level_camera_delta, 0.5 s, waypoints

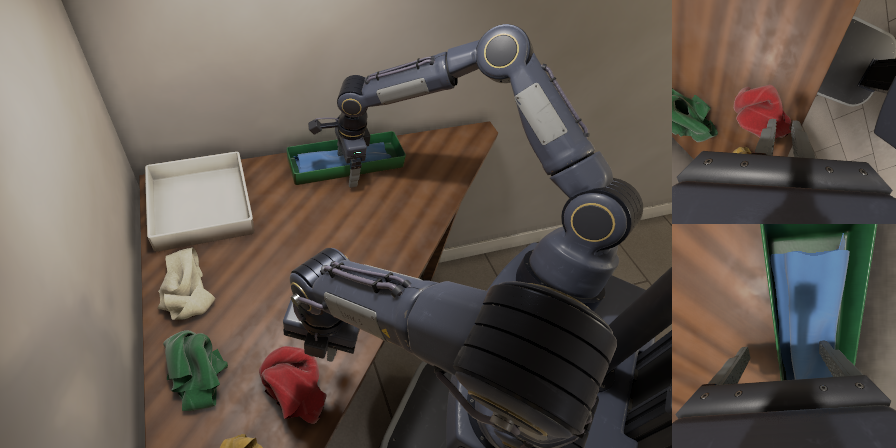R 63 858 865, -1 100 4, -25 -4 97, 100. L 7 757 328, 1 100 0, 97 -1 -26, 22. Base. Camera 889, 3 78 62, 100 -4 0

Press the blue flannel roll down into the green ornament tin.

R504509494496500498499 L500500500 B500500500
